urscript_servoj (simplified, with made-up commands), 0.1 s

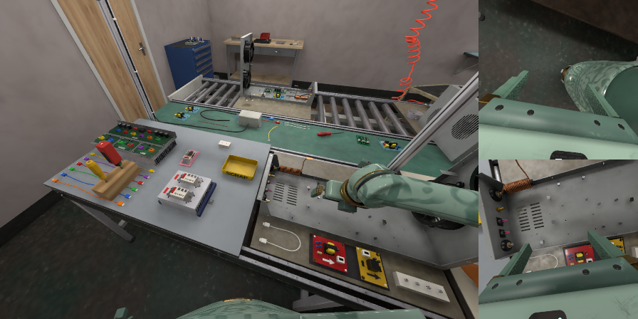R joints 59 72 -77 134 72 -95 -66, 386 -318 1011, 40 -13 -91, -33 -94 -1, 110. L joints -16 55 -64 93 -28 -33 -80, 111 326 674, 37 -11 -92, -26 -97 1, 110. Torso joints 430. Base. Head -2 45. Camera 119 -3 1470, 71 -2 -71, -3 -100 0
right: servoj([1.0221, 1.2568, -1.3425, 2.3431, 1.2566, -1.6664, -1.1456])
right: rq_move(0)
left: servoj([-0.2796, 0.9608, -1.1087, 1.6154, -0.4888, -0.5742, -1.3930])
left: rq_move(0)
set_torso([0.430])
set_base([0.000, 0.000, 0.0000])
set_head([-0.0342, 0.7844])

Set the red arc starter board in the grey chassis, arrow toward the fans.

right: servoj([0.9315, 1.2858, -1.3845, 2.3632, 1.1129, -1.5919, -1.1214])
right: rq_move(80)
left: servoj([-0.2806, 0.9609, -1.1079, 1.6164, -0.4893, -0.5739, -1.3921])
set_base([0.000, 0.000, 0.0004])
